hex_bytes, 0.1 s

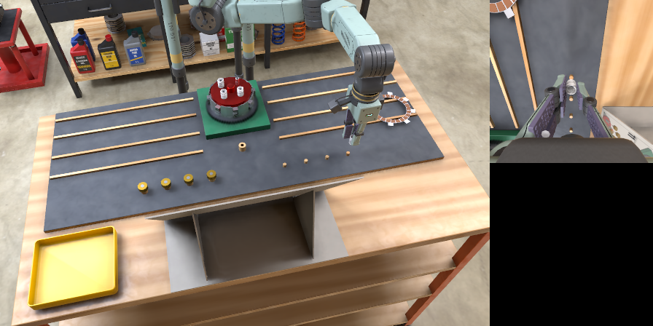R 261 835 730, 0 100 0, 20 0 -98, 16. Base. Camera 926, -2 79 61, 100 3 0

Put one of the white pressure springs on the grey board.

7E6806876800800800E8F800800800
